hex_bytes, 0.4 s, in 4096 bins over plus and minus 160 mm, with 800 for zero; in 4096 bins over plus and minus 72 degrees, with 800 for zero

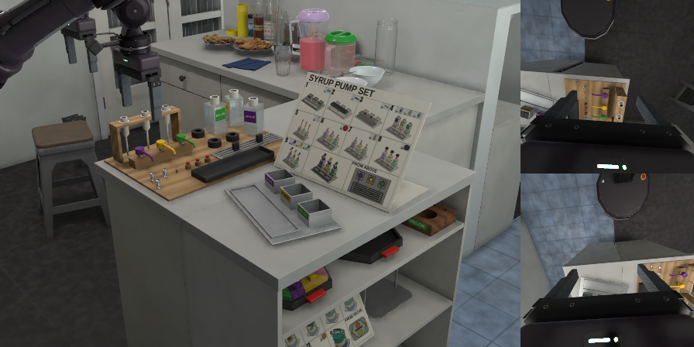R -260 432 1240, 0 100 0, -66 0 75, 110. L -479 431 1598, 0 100 0, -66 0 75, 110. Base. Camera 783, -1 43 90, 100 1 0

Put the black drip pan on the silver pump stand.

7D580980E8028048000007D5809814802804800000B2282F6DD
